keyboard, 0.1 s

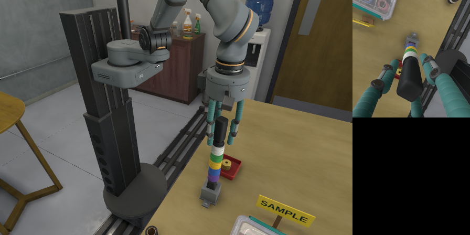R 124 382 461, 1 100 -1, -83 0 -55, 50. Camera 654, 0 57 82, 100 0 0

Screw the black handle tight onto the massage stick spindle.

> q11
